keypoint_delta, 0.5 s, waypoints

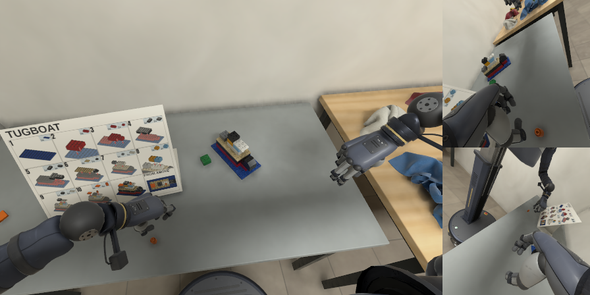R 343 493 279, 0 100 0, -95 0 -32, 43, tips 15 18 125, 24 75 125, 6 76 126, -10 40 66, -21 39 59. L -176 601 189, 1 100 0, -77 1 -64, 15, tips 17 -25 106, 17 -67 107, 6 -44 74, -10 -40 66, -22 -39 59. Base. Camera 666, 0 79 61, 100 0 0

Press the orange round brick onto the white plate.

R500500500505500502496500499i500500500m500500500r500499500l500500500 L476542469502500502495500497t500499500i500499501m500500500r500500500l500500500 B500500500
